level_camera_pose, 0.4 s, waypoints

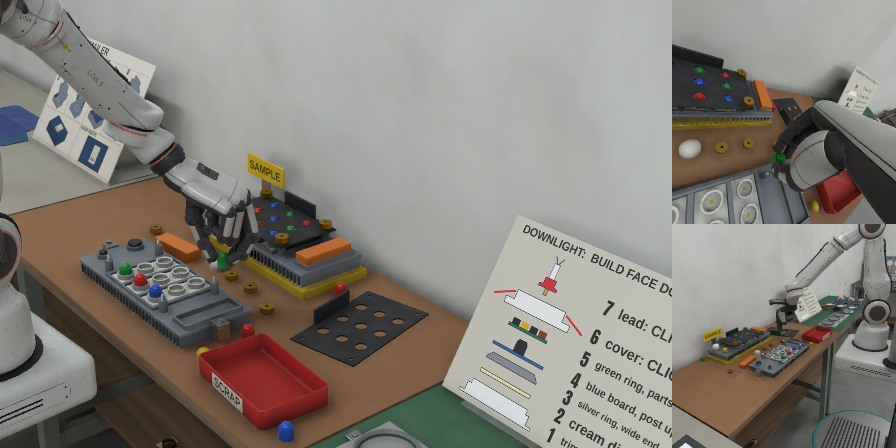R -193 796 1629, 2 100 1, 100 -2 -4, 15, tips 22 47 176, 33 84 178, 9 83 177, -14 61 79, -31 59 72. Base. Camera 909, 1 41 91, 100 -1 0
R452699657502600501600498496015t500500500i500500500m500500500r500500500l500500500 B500500500

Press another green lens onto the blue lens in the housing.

R431704658500600500598500481000t501507498i499496499m499496498l501500501
